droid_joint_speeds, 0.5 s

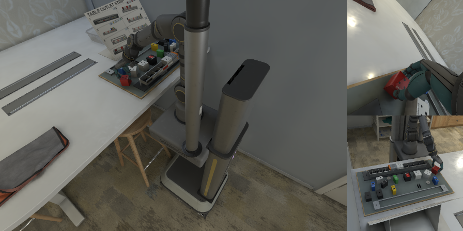R joints 3 -6 1 127 36 32 -57, 436 55 1054, 0 0 -100, 88 48 0, 40, tips 13 13 104, 18 65 105, 4 66 105. Torso joints 585. Base. Camera -245 470 1607, 42 -48 -77, -80 -60 -6

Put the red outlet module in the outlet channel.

[0.09, -0.21, -0.01, -0.18, -0.25, 0.35, 0.30, 0.68, 0.000, 0.003, 0.000, -0.002, -0.005, 0.000, 0.000, -0.005, 0.000, 0.000, 0.000, 0.000, 0.000]
